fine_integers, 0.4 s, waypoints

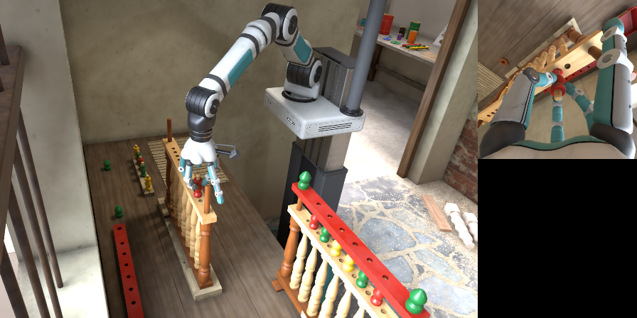R 604 378 353, 2 0 -100, 100 1 2, 19, tips 0 -16 145, 98 -31 141, 11 14 145, -11 15 146, -93 -30 144. Base. Camera 890 1251 1004, -36 -77 -52, -92 38 7
60426,37832,35294,22007,22172,209,1860,0,-1584,14502,9784,-3149,14136,1052,1447,14541,-1080,1462,14551,-9349,-3023,14376,0,0,0

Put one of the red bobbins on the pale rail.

60409,37816,35155,22016,22179,178,3503,0,-2630,14546,10557,-3475,13587,1576,2193,14581,-1613,2214,14595,-10349,-3323,13676,2,0,0
